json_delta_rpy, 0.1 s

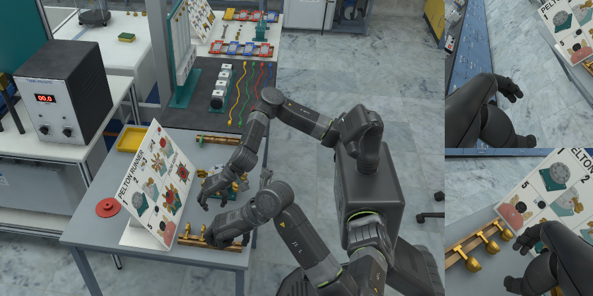R 522 22 119, 2 1 -100, 97 26 2, 43, tips 15 18 125, 24 76 126, 6 76 126, -10 40 66, -22 39 59. L 439 324 340, 0 0 -100, -100 0 0, 62, tips 15 -8 124, 24 -85 126, 7 -85 125, -10 -40 66, -21 -39 59. Base. Camera 375 935 1210, 9 -74 -66, -99 -11 -2

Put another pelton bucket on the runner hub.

{"right": {"position": {"x": -5.4, "y": 13.5, "z": -9.0}, "rotation": {"roll": -0.2, "pitch": 0.2, "yaw": -5.2}}, "left": {"grip": 0.65}}
